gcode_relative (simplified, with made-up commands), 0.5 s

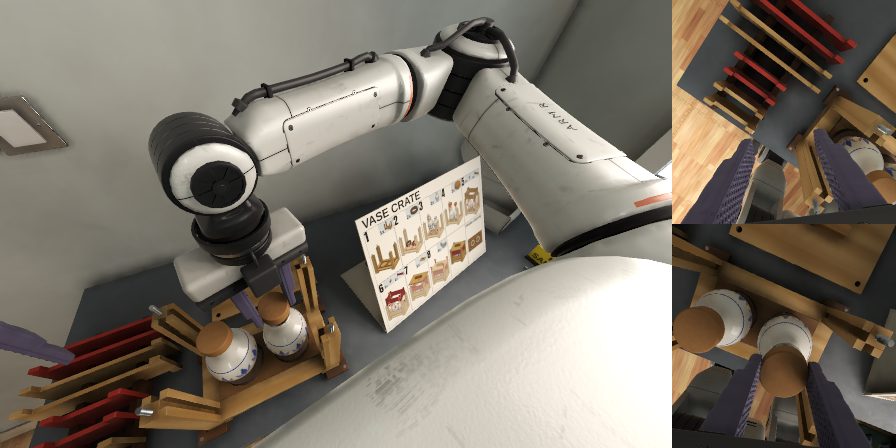R 319 -27 225, 0 0 -100, 15 -99 0, 46. L 340 240 278, 0 0 -100, 62 -78 0, 62. Base. Head -30 47. Camera 139 -40 578, 59 -34 -73, -50 -87 0

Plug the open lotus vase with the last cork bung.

T1 G91 G1 X0.0 Y-1.0 Z-16.0 A0.0 B0.0 C0.0 S36.2
